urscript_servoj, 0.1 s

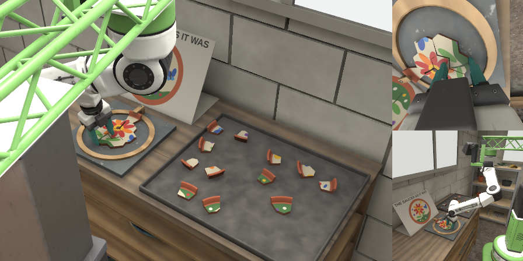R joints -106 72 119 94 -74 -55 122, 594 308 889, 15 -8 -99, -88 45 -17, 52. Torso joints 593. Base. Camera -504 -438 1970, 72 27 -63, 36 -93 1
servoj([-1.8424, 1.2639, 2.0849, 1.6362, -1.2885, -0.9563, 2.1242])
rq_move(114)
set_torso([0.593])
set_base([0.000, 0.000, 0.0000])

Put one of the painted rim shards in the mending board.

servoj([-1.8472, 1.2719, 2.0816, 1.6487, -1.2917, -0.9614, 2.1210])
